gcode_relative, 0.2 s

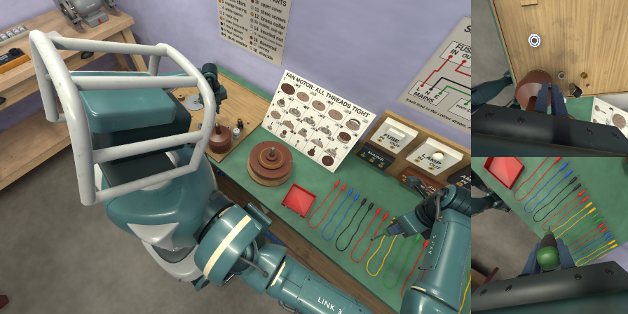R 401 -508 272, 0 0 -100, 89 -46 0, 29. L 438 277 159, 0 0 -100, 95 -32 0, 8. Base. Camera -10 -288 928, 36 37 -85, 67 -74 -3

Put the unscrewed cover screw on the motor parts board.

T1 G91 G1 X0.0 Y0.0 Z0.0 A0.0 B0.0 C0.0 S0.4
T2 G91 G1 X-11.8 Y46.9 Z0.3 A0.4 B0.1 C-5.1 S5.5
